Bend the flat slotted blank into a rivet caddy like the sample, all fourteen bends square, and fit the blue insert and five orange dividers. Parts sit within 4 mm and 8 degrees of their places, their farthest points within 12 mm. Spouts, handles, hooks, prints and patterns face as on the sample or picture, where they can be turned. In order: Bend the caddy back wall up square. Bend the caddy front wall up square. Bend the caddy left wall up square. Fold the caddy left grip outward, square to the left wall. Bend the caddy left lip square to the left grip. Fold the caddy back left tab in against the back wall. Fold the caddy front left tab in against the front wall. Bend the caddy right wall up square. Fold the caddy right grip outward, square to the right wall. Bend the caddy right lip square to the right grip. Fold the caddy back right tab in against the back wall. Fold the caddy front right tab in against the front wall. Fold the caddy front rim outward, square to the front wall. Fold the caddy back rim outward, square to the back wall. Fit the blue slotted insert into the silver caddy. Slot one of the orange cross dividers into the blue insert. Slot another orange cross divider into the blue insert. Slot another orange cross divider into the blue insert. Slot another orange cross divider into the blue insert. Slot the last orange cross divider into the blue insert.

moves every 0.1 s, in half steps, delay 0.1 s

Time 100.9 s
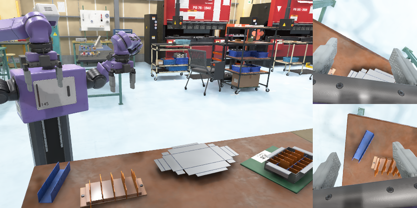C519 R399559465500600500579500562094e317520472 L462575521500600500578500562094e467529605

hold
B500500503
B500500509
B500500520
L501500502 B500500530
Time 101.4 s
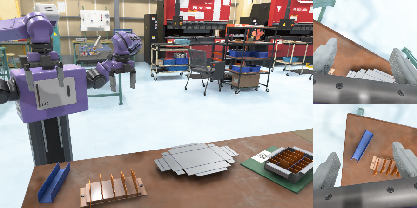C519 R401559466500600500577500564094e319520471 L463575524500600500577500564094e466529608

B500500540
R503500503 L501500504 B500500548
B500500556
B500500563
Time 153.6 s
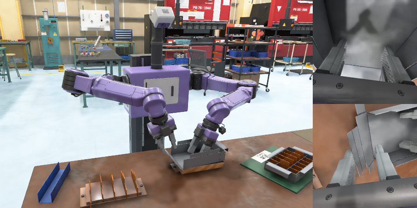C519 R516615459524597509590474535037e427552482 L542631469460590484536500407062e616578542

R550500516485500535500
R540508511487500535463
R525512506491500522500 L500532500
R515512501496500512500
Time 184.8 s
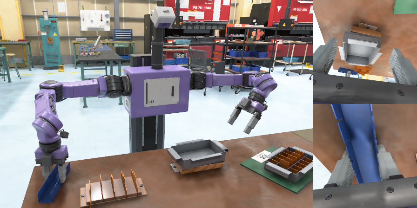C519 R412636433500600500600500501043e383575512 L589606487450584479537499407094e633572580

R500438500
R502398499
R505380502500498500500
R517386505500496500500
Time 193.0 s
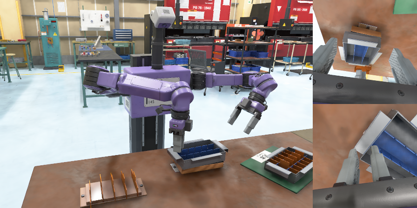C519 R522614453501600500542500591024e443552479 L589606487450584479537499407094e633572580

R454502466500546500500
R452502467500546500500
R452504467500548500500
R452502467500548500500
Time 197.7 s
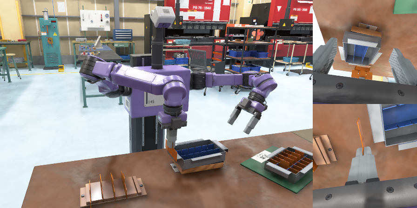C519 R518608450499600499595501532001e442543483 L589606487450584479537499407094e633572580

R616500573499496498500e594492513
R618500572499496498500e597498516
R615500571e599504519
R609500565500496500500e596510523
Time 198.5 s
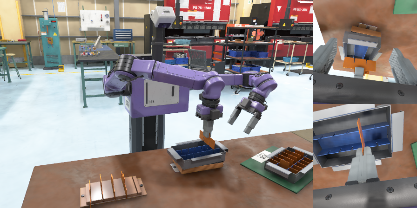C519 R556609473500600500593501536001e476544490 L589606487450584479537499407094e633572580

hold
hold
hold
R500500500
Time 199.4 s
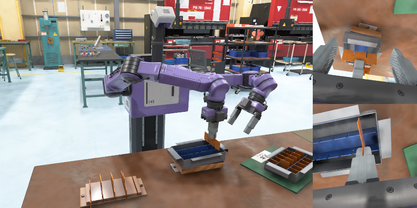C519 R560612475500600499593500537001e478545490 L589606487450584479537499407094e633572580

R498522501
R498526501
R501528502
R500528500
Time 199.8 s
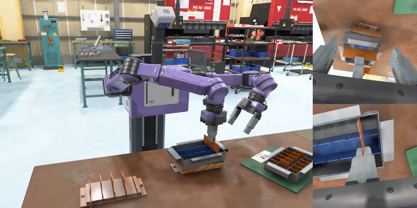C519 R559616475500600500593500537001e477546489 L589606487450584479537499407094e633572580

R500528500
R500530500
R500530500
R500524500
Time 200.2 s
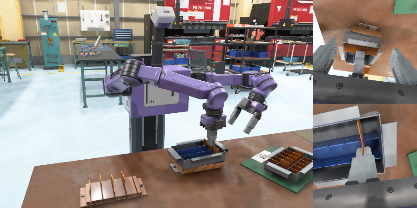C519 R559620475500600500593500537001e478548489 L589606487450584479537499407094e633572580

R500516500
hold
hold
hold
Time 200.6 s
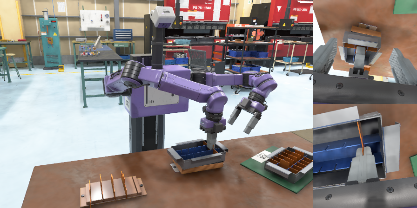C519 R559623475501600500593500537001e478549488 L589606487450584479537499407094e633572580

R498504501500500500523
hold
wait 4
R500502500
hold
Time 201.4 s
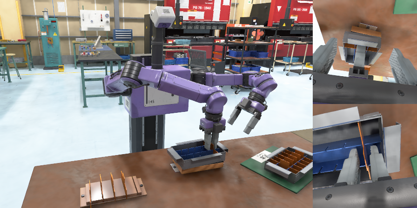C519 R559624475501600500593500537024e478549488 L589606487450584479537499407094e633572580

R500484500e499502498
R500462500
R495444498
R489438493
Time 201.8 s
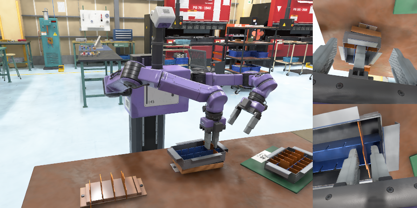C519 R559621475501600500593500537024e477548489 L589606487450584479537499407094e633572580

R473450484
R457472475
R435490462501502502500e441492479
R416500450501504502500
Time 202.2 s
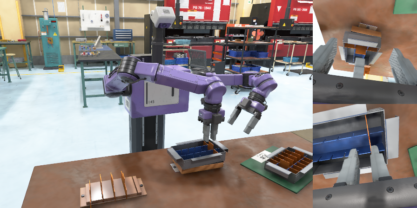C519 R554613472501600500593500537024e471544488 L589606487450584479537499407094e633572580

R400504441
R391504435500504500500e404498477
R389504434500504500500e403504480
R386506433500504500500e405508484
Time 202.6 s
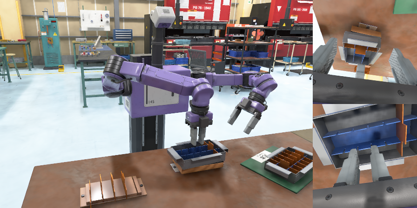C519 R538613462501600500594500535024e456543484 L589606487450584479537499407094e633572580

R386506433501504502500e409510489
R386506433501504502500e413512494
R387504435501504502500e416512498
R387506435500506500500e420514502
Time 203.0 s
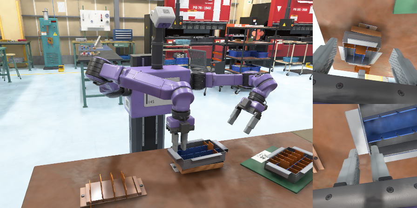C519 R521614452500600500594500533024e444545482 L589606487450584479537499407094e633572580

R389504434e423518505
R389506434501504502500e426520508
R396504438501504502500e439520507
R410504446e450518508
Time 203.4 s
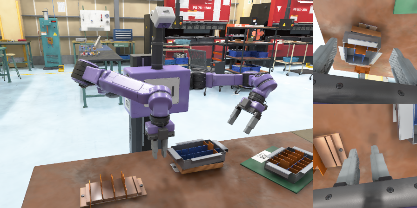C519 R502615441501600500595499530024e430548483 L589606487450584479537499407094e633572580

R435504462
R463502480
hold
hold
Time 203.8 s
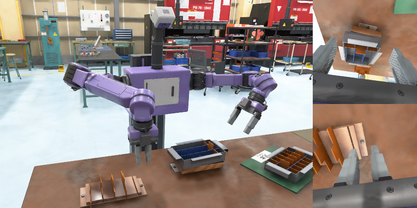C519 R490616434500600501596500529024e423550484 L589606487450584479537499407094e633572580

hold
hold
R474502486
R448506474
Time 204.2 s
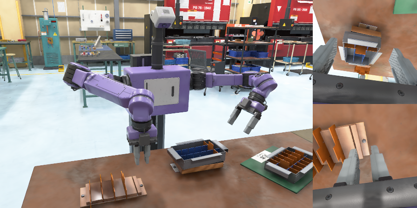C519 R489616433500600500596500529024e423550484 L589606487450584479537499407094e633572580

R425512463
R423522464
R438542471e467530503
R460562483498502501500e478534497
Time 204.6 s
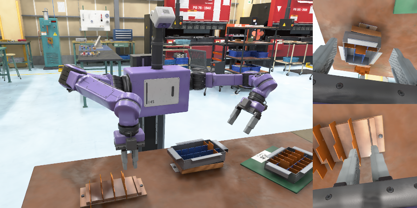C519 R476619427500600500596500529024e417553485 L589606487450584479537499407094e633572580

R479568490e487534494
R492560496
R497538499500500500500
hold
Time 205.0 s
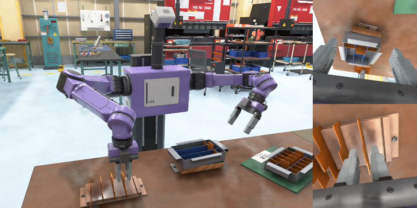C519 R474630426500600500596500528024e415558484 L589606487450584479537499407094e633572580

hold
R501500502500500500476
hold
hold
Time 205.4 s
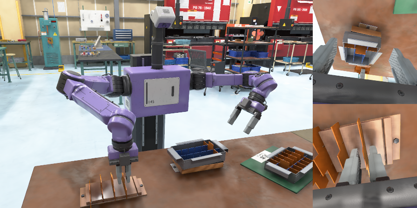C519 R474630426500600500596500528001e415558484 L589606487450584479537499407094e633572580

R500500500
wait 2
R500472500
R500440500
R502404499
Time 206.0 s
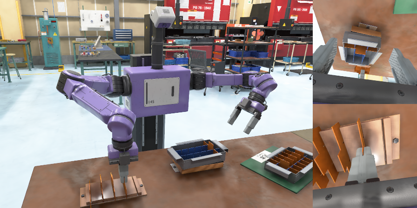C519 R474627426500600500596500528001e415557485 L589606487450584479537499407094e633572580

R506390504
R524400515e512464509
R546426528500498500500
R573458544
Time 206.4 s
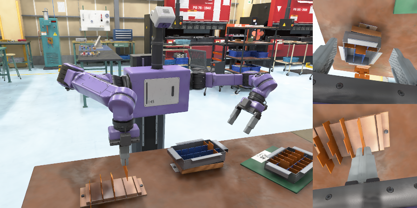C519 R477610428500600500596500528001e417550486 L589606487450584479537499407094e633572580

R593482556500496500500
R609494565500496500500e552476492
R616498568500496500500e562478488
R620500571500496500500e568480488
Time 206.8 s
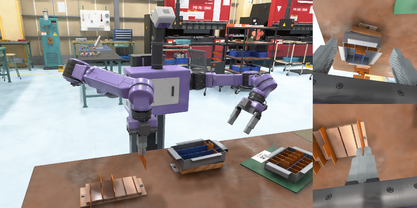C519 R494608438500600499595500530001e425546485 L589606487450584479537499407094e633572580

R620500571e576478492
R620500571502496499500e581480494
R620500571e586484496
R620500571499496498500e589486499
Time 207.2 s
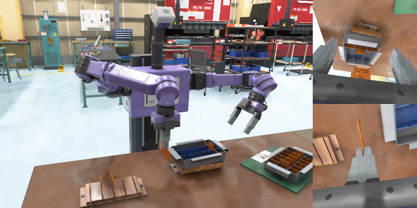C519 R512608448499600500595501532001e435543484 L589606487450584479537499407094e633572580

R620500571499496498500e593488504
R620500571499496498500e597492509
R617500570502496499500e598496513
R611500566500496500500e595500516
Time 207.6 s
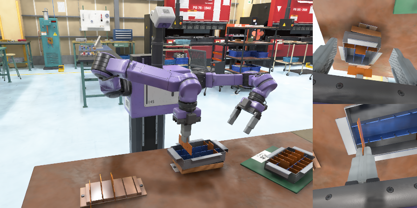C519 R532608460500600500594500534001e451541485 L589606487450584479537499407094e633572580

R600502559499496498500
R582514549499496498500
R560524538
R535522521
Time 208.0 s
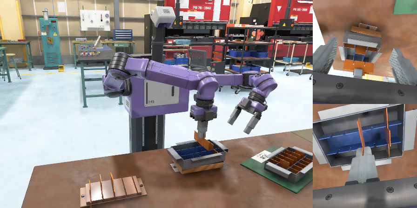C519 R550610471500600500593500536001e469541488 L589606487450584479537499407094e633572580

R516512509
hold
hold
hold
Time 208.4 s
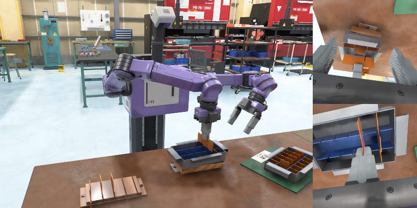C519 R552611472500600500593500537001e471542488 L589606487450584479537499407094e633572580

R500500500
R500504500
R500508500
R500514500
R500518500
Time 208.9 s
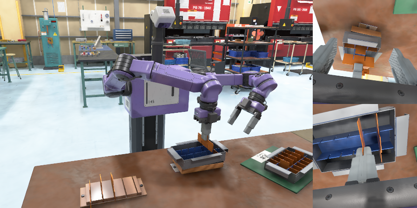C519 R552612472500600500593500536001e471542488 L589606487450584479537499407094e633572580

R500524500
R500526500e501516491
R500528500
R500528500
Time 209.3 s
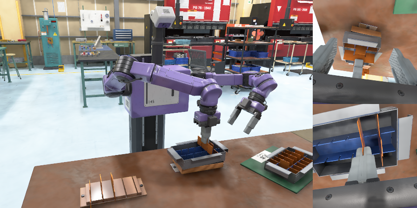C519 R552616472500600500593500537001e471544488 L589606487450584479537499407094e633572580

R498530501
R498530501
R500528500
R500524500
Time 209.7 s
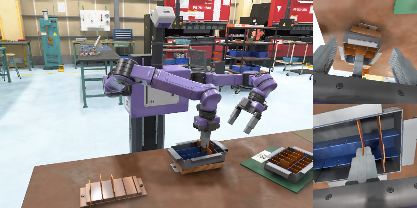C519 R552622472500600500593500537001e471546486 L589606487450584479537499407094e633572580

R500518500
hold
hold
hold
R500502500500500500523
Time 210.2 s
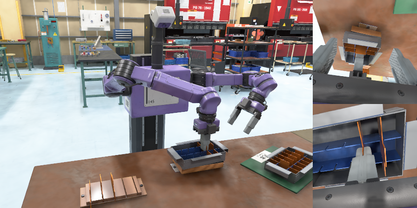C519 R552623472500600500593500537001e472547486 L589606487450584479537499407094e633572580

hold
hold
hold
R498486501
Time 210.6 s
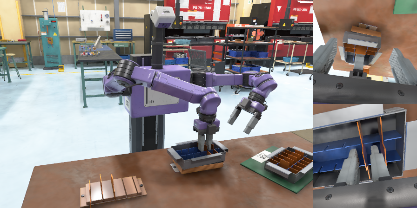C519 R552624472500600500593500537024e472547486 L589606487450584479537499407094e633572580

R498460501
R495442498e488480507
R489438493e482480504
R473452484
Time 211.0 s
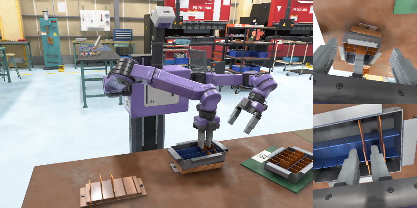C519 R552618472500600500593500537024e470544487 L589606487450584479537499407094e633572580

R454472474
R432490461500502500500
R411502449e423498481
R395504440502504499500e410502480
